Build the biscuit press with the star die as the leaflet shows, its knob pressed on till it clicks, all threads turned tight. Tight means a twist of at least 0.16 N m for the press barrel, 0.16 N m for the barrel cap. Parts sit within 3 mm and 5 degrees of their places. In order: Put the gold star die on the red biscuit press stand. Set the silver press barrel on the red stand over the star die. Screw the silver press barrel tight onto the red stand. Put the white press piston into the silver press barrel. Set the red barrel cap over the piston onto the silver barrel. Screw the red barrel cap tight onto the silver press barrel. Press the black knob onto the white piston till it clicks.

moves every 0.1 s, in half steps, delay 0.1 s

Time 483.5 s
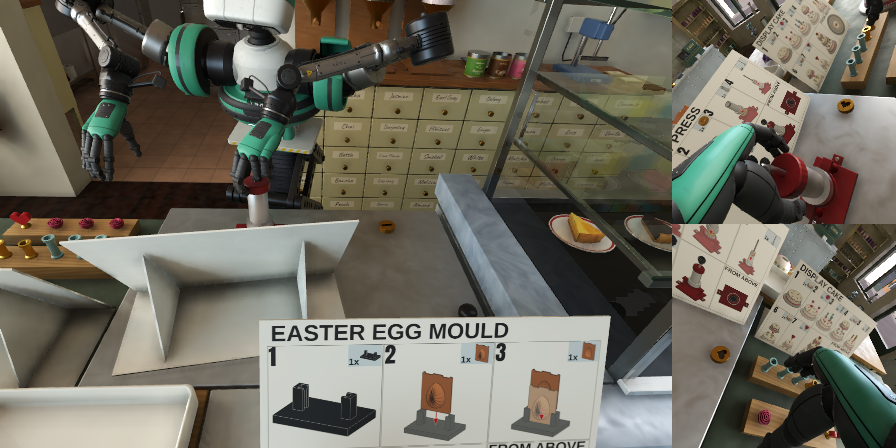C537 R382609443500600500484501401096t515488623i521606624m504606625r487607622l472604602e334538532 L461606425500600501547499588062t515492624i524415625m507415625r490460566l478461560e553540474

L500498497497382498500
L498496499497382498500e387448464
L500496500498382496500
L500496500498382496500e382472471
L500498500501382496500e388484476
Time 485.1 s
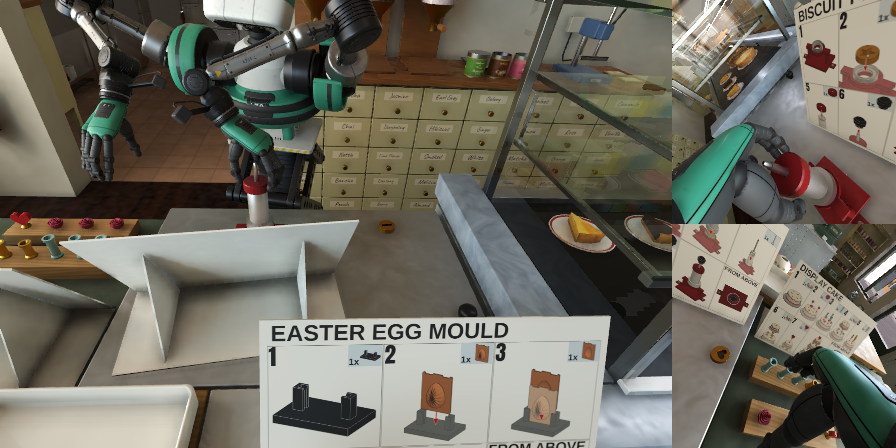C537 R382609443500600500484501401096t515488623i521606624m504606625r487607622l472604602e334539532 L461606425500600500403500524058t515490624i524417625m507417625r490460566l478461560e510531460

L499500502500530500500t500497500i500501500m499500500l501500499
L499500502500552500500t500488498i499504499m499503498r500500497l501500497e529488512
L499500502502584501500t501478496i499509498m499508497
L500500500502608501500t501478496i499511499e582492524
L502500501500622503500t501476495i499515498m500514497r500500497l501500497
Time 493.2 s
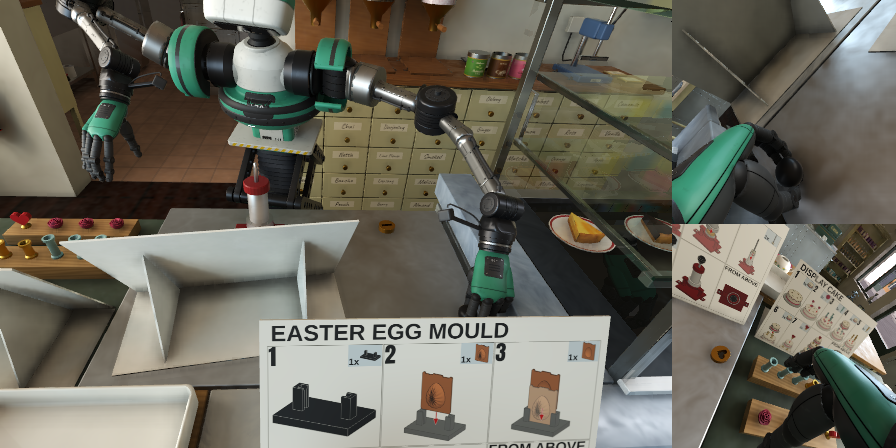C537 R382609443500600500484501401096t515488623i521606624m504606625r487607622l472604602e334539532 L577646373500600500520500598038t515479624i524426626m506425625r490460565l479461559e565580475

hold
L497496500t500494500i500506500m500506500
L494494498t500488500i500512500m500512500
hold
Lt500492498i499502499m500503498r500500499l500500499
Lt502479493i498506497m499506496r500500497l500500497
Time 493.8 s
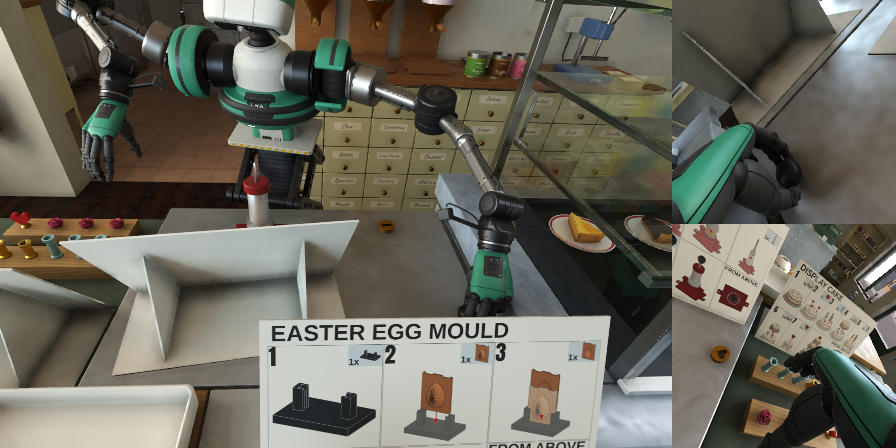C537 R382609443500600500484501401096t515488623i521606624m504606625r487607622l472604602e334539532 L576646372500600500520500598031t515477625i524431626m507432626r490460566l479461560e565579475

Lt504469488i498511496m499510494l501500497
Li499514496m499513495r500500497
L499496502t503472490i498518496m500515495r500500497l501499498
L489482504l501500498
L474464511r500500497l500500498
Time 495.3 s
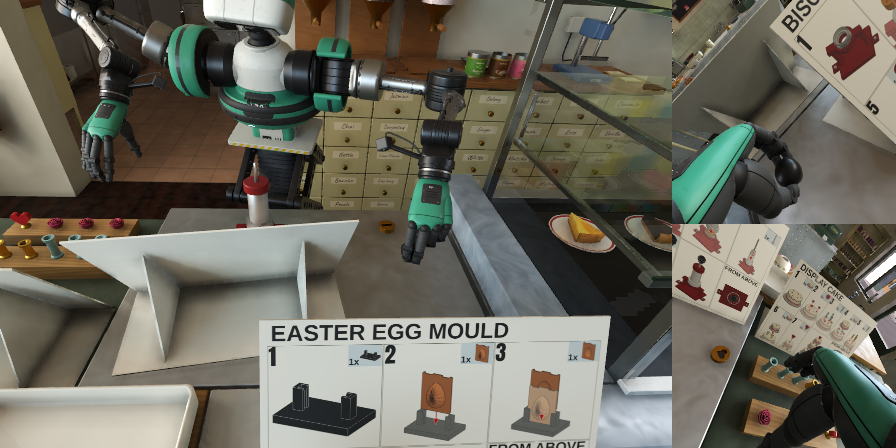C537 R382609443500600501484501401096t515488623i521606624m504606625r487607622l472604602e334539532 L541614386500600499520501598028t515474624i524429625m506431625r490459557l478458551e574571490

L409430537
L413428539
L414424541
L416424542
L413428542e478464473
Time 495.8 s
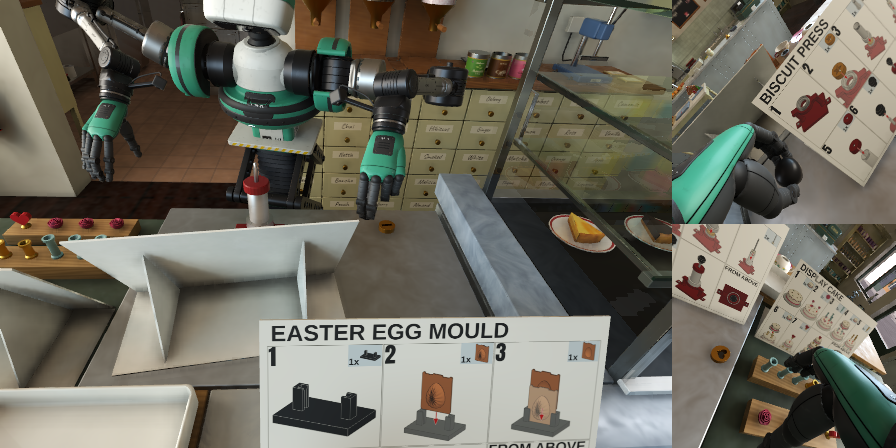C537 R382609443500600501484501401096t515488623i521606624m504606625r487607622l472604602e334539532 L519597396501600499521500598028t515474624i524429625m506431625r490458556l478458551e572568487

L409438544
L404450548
L399464551
L396476554
L395486553500498500500
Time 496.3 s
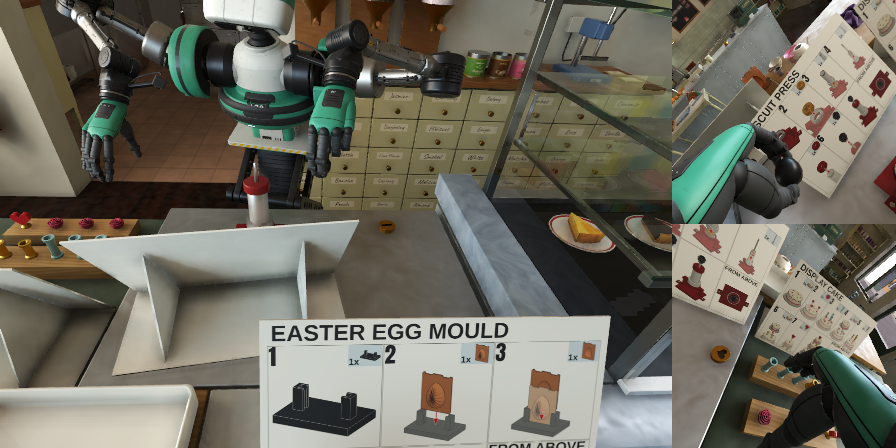C537 R382609443500600501484501401096t515488623i521606624m504606625r487607622l472604602e334539532 L495582407500600500521500598028t515474624i524429625m506431625r490458556l478458551e566560479

L396498554e456460462
L397506553
L411512548
L425518539
L447522527
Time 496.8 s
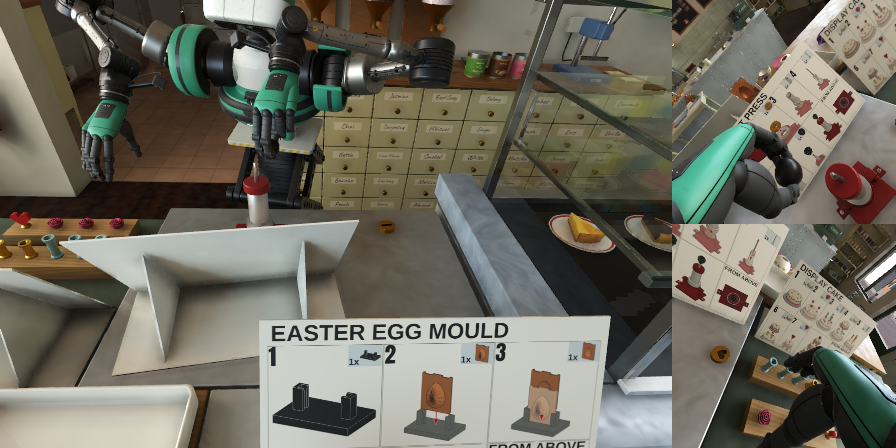C537 R382609443500600500484500401096t515488623i521606624m504606625r487607622l472604602e334539532 L470582420501600500520500598028t515474624i524429625m506431625r490458556l478458551e555551469

L464522518
L483514510
hold
hold
hold
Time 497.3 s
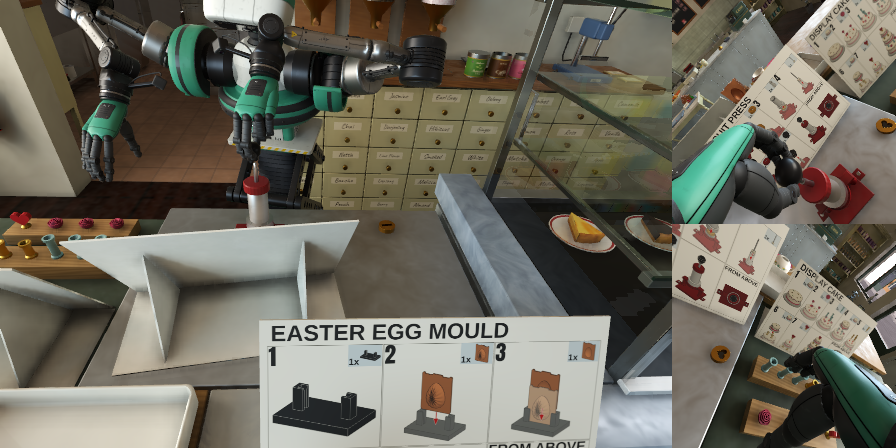C537 R382609443500600500484501401096t515488623i521606624m504606625r487607622l472604602e334539532 L461586424500600500520500598028t515474624i524429625m506431625r490458556l478458551e550550465

L502502501
L503506502502500501500
L504510505
L503510502502498501500
L502512501
L500512500
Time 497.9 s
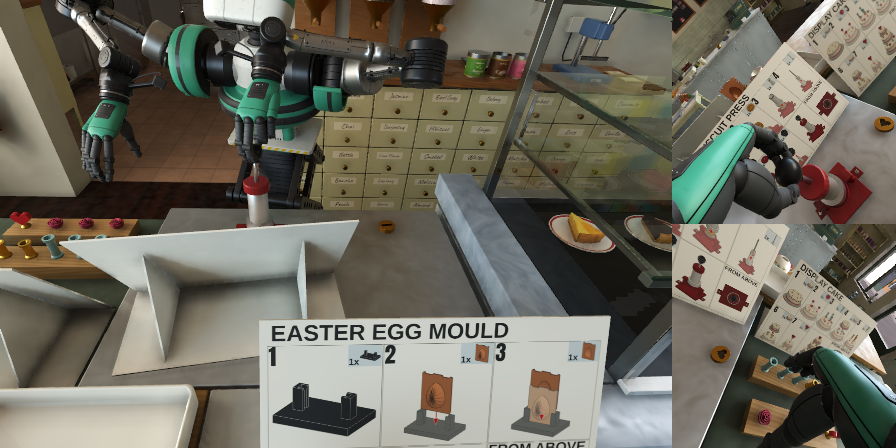C537 R382609443500600500484501401096t515488623i521606624m504606625r487607622l472604602e334539532 L462588425500600501520499598028t515474624i524429625m506431625r490458556l478458551e551551466

L499512502
L500510500
L502510501
L502510501
L500512500
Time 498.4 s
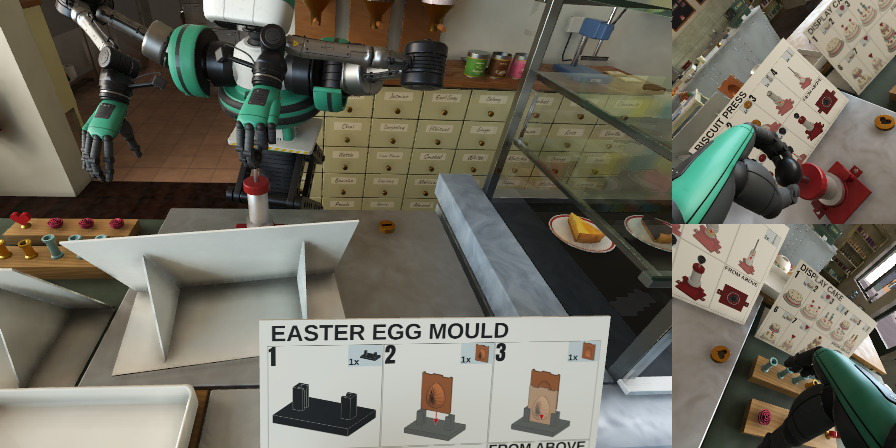C537 R382609443500600500484501401096t515488623i521606624m504606625r487607622l472604602e334539532 L462591425500600501520499598028t515474624i524429625m506431625r490458556l478458551e551552465

L500514500
L500518500e502500501
L500522500
L500526500t502471490m500513496r500499500
L500528500t503470489i498515496m500514495
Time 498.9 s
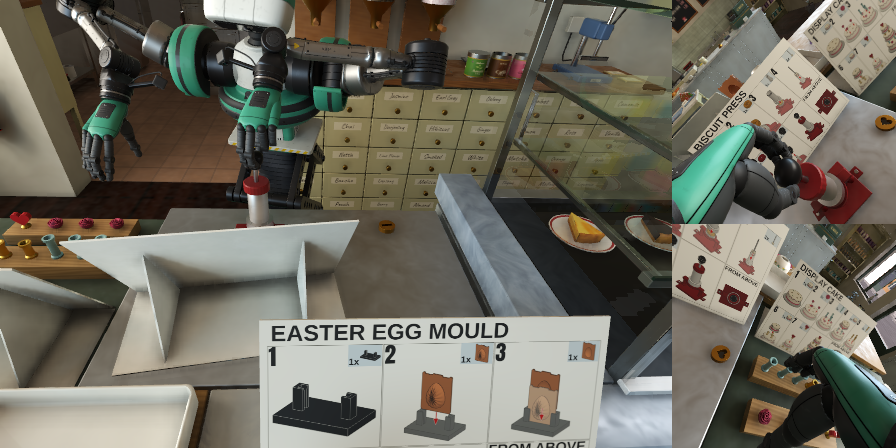C537 R382609443500600500484500401096t515488623i521606624m504606625r487607622l472604602e334539532 L462592425499600500519500598028t515474624i524430625m506432625r490458556l478458551e552552466

hold
L500528500504502498500
hold
L501502496500500500500
L501502498503500500500
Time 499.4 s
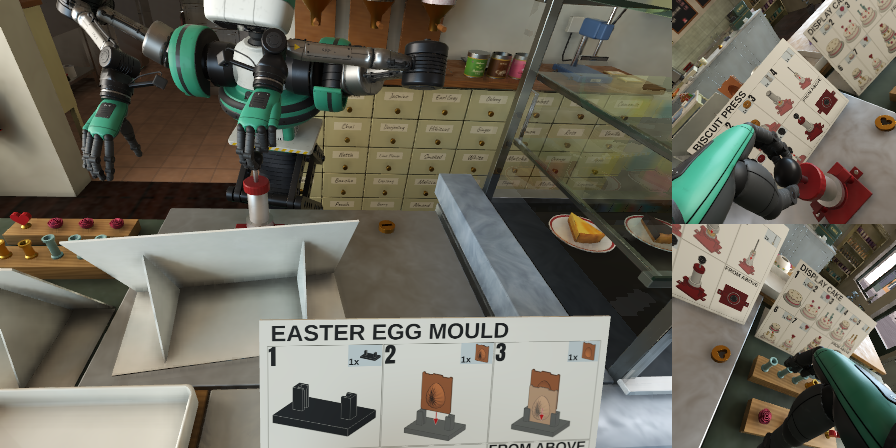C537 R382609443500600500484500401096t515488623i521606624m504606625r487607622l472604602e334539532 L462592425499600500520501598028t515474624i523430625m506432624r490457556l478458551e552552466

R500500497
L499504502
hold
hold
L500500500500500500500
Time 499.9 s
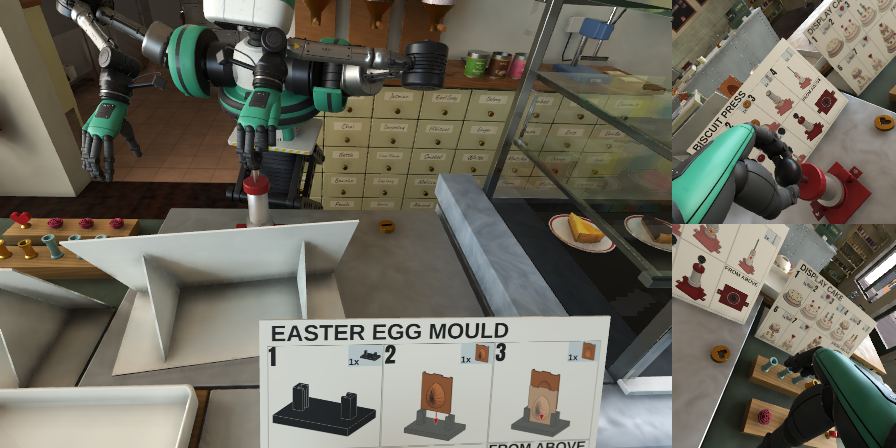C537 R382609443500600500484500401096t515488623i521606624m504606625r487607622l472604602e334539532 L462591425499600500520500598029t515474624i524430625m507431625r490457556l478458551e552552466

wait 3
R500500500 L500500500
L500502500t501484496i499508498m500507497
L500504500501500498500t500499500i500501500m500501500
L500504503501502498500t500501500i500499500m500499500
Lt500501500i500498500m500498500
L499494502t500501500i500498500m500498500
L500478500t500502500i500497500m500497500
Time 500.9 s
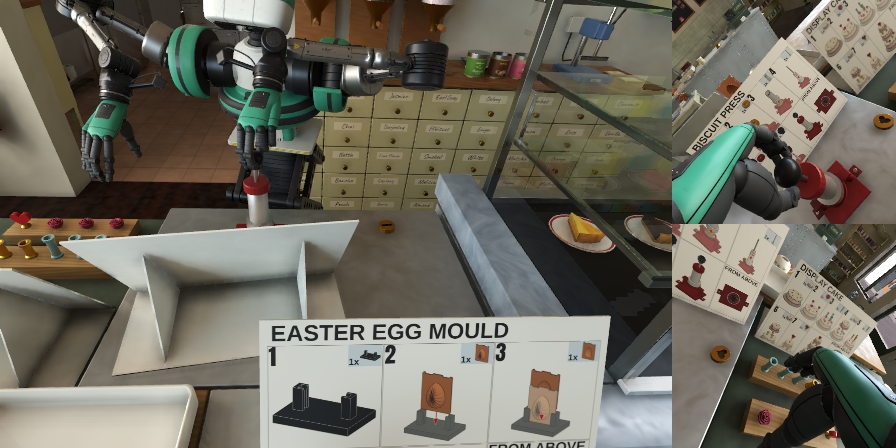C537 R382610443500600500484501401096t515488623i521606624m504606625r487607622l472604602e334539532 L462592425499600501520499598033t515477624i524428625m507429625r490457556l478458551e552552466

L504460501t500510500i500492500m500492500r500501502l500501503
L515454504t500510500i500491500m500491500r500502506
L532454507i500495500r500501505l501502506
L556458509t500503500r500501503l501501503
L575468514r500500502
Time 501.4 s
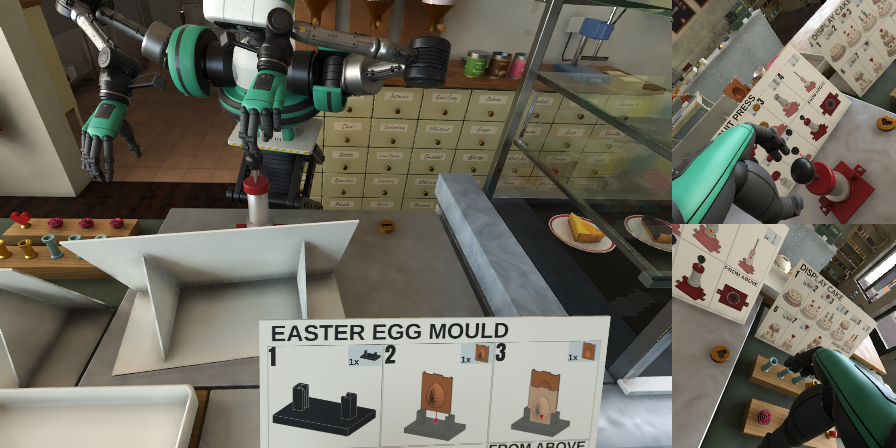C537 R382610443500600500484501401096t515488623i521606624m504606625r487607622l472604602e334539532 L466582426499600501521500598052t515487624i524419625m507420625r490459561l478460555e553551468

L585484517r500500502l500500502
L584498515501498498500r500500502
L575506514r500500502
L559508512r500500502l500500502
L544508508
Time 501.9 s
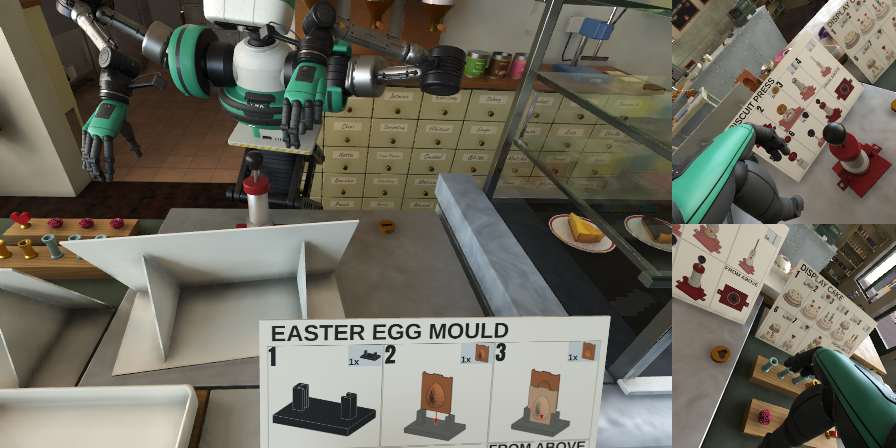C537 R382609443500600500484501401096t515488623i521606624m504606625r487607622l472604602e334539532 L486580429499600501520499598053t515487624i524420625m507419625r490459564l478461558e566558480

L528506506l501500501
L513502502r500501501l501500501
hold
hold
hold
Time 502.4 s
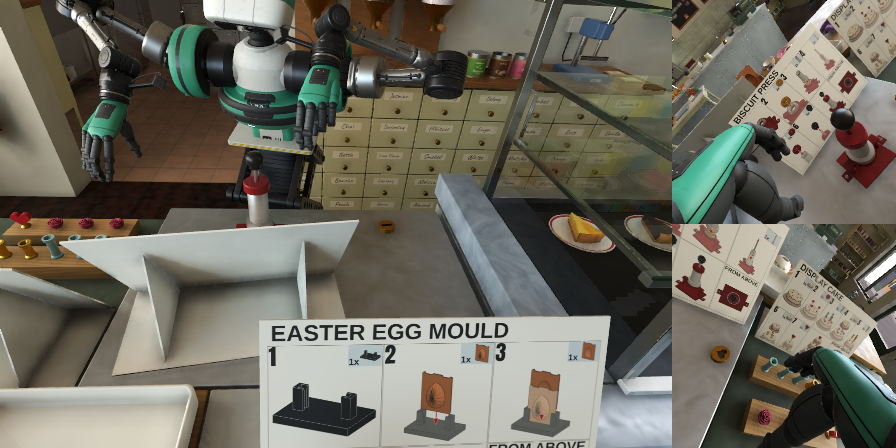C537 R382609443500600500484501401096t515488623i521606624m504606625r487607622l472604602e334539532 L491581430500600501520499598053t515487624i524420625m507419625r490460566l479461560e570561485

hold
hold
hold
hold
hold
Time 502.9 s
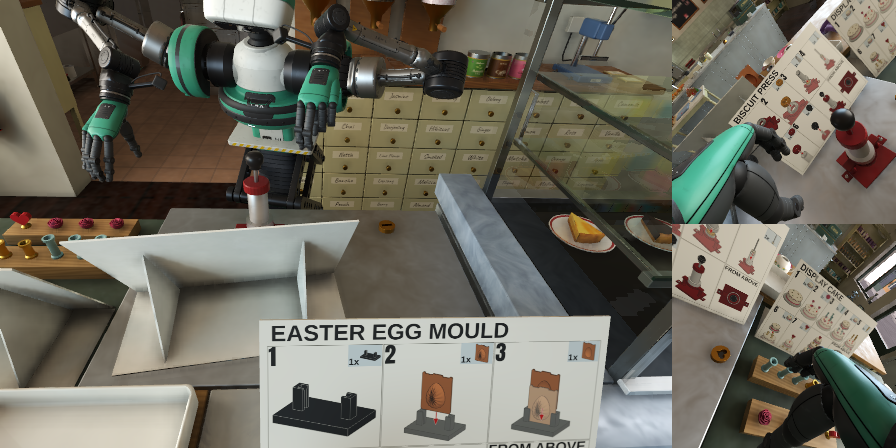C537 R382610443500600500484501401096t515488623i521606624m504606625r487607622l472604602e334539532 L491581430500600501520499598053t515487624i524420625m507419625r490460566l479461560e570561485

hold
hold
hold
hold
hold
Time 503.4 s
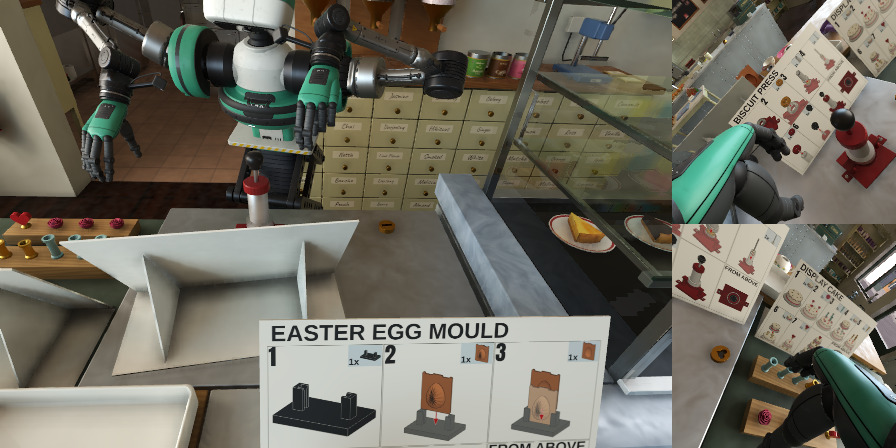C537 R382610443500600500484501401096t515488623i521606624m504606625r487607622l472604602e334539532 L491581430500600501520499598053t515487624i524420625m507419625r490460566l479461560e570561485

done
